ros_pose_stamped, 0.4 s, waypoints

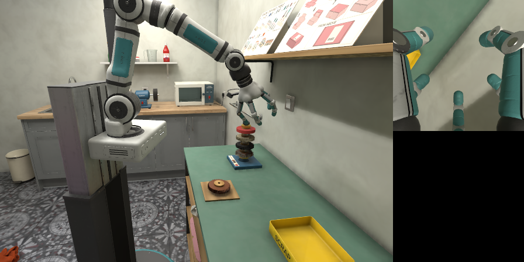R 599 140 1208, 46 22 -86, 88 2 48, 102, tips 0 -64 147, 54 -18 147, 33 45 147, -33 46 147, -54 -18 147. Base. Camera 493 -767 1413, -17 94 -30, 98 18 0
pose: {position: {x: 0.5989, y: 0.1405, z: 1.2080}, orientation: {x: 0.654, y: 0.708, z: 0.246, w: 0.099}}
gripper: {position: 0.1018}
thumb: {thumb_x: 0.0000, thumb_y: -0.0642, thumb_z: 0.1470}
index: {index_x: 0.0539, index_y: -0.0176, index_z: 0.1470}
middle: {middle_x: 0.0331, middle_y: 0.0455, middle_z: 0.1470}
ring: {ring_x: -0.0332, ring_y: 0.0455, ring_z: 0.1470}
little: {little_x: -0.0539, little_y: -0.0176, little_z: 0.1470}
base: {forward: 0.0000, left: 0.0000, turn_left: 0.000}

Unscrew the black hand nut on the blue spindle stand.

pose: {position: {x: 0.5712, y: 0.2089, z: 1.1937}, orientation: {x: 0.814, y: 0.542, z: 0.208, w: 0.029}}
gripper: {position: 0.0698}
thumb: {thumb_x: 0.0000, thumb_y: -0.0498, thumb_z: 0.1470}
index: {index_x: 0.0366, index_y: -0.0118, index_z: 0.1470}
middle: {middle_x: 0.0221, middle_y: 0.0303, middle_z: 0.1470}
ring: {ring_x: -0.0221, ring_y: 0.0303, ring_z: 0.1470}
little: {little_x: -0.0366, little_y: -0.0119, little_z: 0.1470}
base: {forward: -0.0001, left: 0.0000, turn_left: 0.000}
